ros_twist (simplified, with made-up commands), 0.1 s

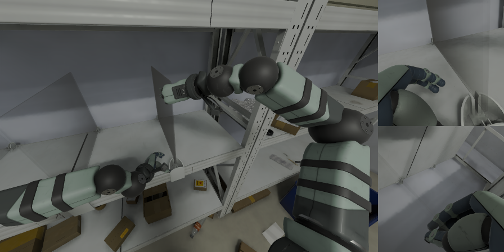R 543 -128 1384, 95 -4 -31, -1 99 -15, 0, tips 13 34 105, 19 45 105, 4 43 105, -10 41 102. L 508 -68 1093, 19 -64 -74, -98 -13 -13, 70, tips 13 2 104, 20 -80 105, 6 -81 105, -8 -34 55. Base. Head -22 36. Camera 137 -34 1551, 75 -30 -58, -37 -93 0

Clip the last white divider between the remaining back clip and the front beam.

right_twist: {linear: {x: -0.024, y: -0.003, z: -0.037}, angular: {x: -0.02, y: -0.06, z: 0.00}}
right_gripper: {position: 0.000}
right_thumb: {thumb_x: 0.000, thumb_y: 0.000, thumb_z: 0.000}
right_index: {index_x: 0.000, index_y: 0.000, index_z: 0.000}
right_middle: {middle_x: 0.000, middle_y: 0.000, middle_z: 0.000}
right_ring: {ring_x: 0.000, ring_y: 0.000, ring_z: 0.000}
left_twist: {linear: {x: 0.000, y: 0.000, z: 0.000}, angular: {x: 0.00, y: 0.00, z: 0.00}}
left_gripper: {position: 0.070}
left_thumb: {thumb_x: 0.000, thumb_y: 0.000, thumb_z: 0.000}
left_index: {index_x: 0.000, index_y: 0.000, index_z: 0.000}
left_middle: {middle_x: 0.000, middle_y: 0.000, middle_z: 0.000}
left_ring: {ring_x: 0.000, ring_y: 0.000, ring_z: 0.000}
cmd_vel: {linear: {x: 0.000, y: 0.000}, angular: {z: 0.00}}
head: {pan: 0.00, tilt: 0.00}
